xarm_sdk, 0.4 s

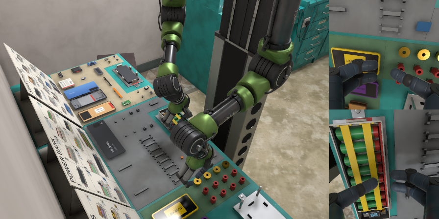R 193 -17 851, 8 0 -100, 100 0 8, 20, tips 0 -19 129, 12 18 130, -12 19 131. L 313 246 883, 12 1 -99, -99 0 -12, 20, tips 0 19 130, 12 -18 131, -12 -18 131. Base. Camera 695 623 1670, -42 -61 -67, -83 56 2
right.set_servo_cartesian([192.8, -17.3, 850.6, 175.3, 0.0, 90.3])
right.set_gripper_position(135)
right.move_thumb(0.0, -18.7, 129.2)
right.move_index(11.5, 18.3, 130.3)
right.move_middle(-11.5, 18.6, 130.6)
left.set_servo_cartesian([312.7, 246.0, 882.6, -172.8, 0.3, -90.0])
left.set_gripper_position(134)
left.move_thumb(0.0, 18.9, 129.6)
left.move_index(11.5, -18.0, 131.0)
left.move_middle(-11.5, -18.1, 130.9)
base.move(0.0, 0.0, 0.0)

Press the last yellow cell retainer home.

right.set_servo_cartesian([193.1, -18.9, 840.6, 175.2, 0.0, 90.3])
right.move_thumb(0.0, -18.9, 129.3)
right.move_index(11.5, 18.5, 130.3)
right.move_middle(-11.5, 18.7, 130.5)
left.set_servo_cartesian([312.9, 246.1, 882.5, -172.8, 0.3, -90.0])
left.move_thumb(0.0, 19.4, 130.2)
left.move_index(11.5, -18.7, 130.9)
left.move_middle(-11.5, -18.7, 130.9)
base.move(0.2, 0.1, 0.0)
